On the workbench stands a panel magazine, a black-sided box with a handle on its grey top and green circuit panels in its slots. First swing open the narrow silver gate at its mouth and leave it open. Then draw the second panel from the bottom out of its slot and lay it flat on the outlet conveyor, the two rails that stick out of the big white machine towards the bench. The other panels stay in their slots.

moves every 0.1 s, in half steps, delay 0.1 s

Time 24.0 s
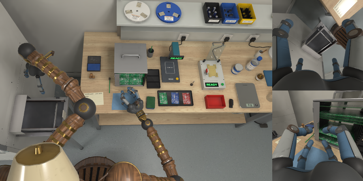C568 R505862393447505585562571534054t500463679i536500679m500536679r464500679e582845238 L377809397500600500600500503195t500610679i610500679m500390679r390500679e452755326

hold
R483500515502500502500
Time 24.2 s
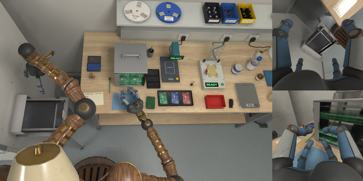C568 R505862393447505585562570534054t500463679i536500679m500536679r464500679e582845238 L377809397500600500600500503195t500610679i610500679m500390679r390500679e452755326

R468504534504500502500
R459506546504500502500
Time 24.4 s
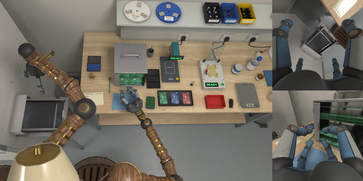C568 R502862397447503585561571536054t500463679i536500679m500536679r464500679e579848242 L377809397500600500600500503195t500610679i610500679m500390679r390500679e452755326

R459504550506502502500
R465502550
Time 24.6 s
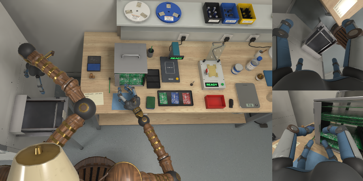C568 R497863403447501585560571537054t500463679i536500679m500536679r464500679e574852247 L377809397500600500600500503195t500610679i610500679m500390679r390500679e452755326

R473502548
R481500541
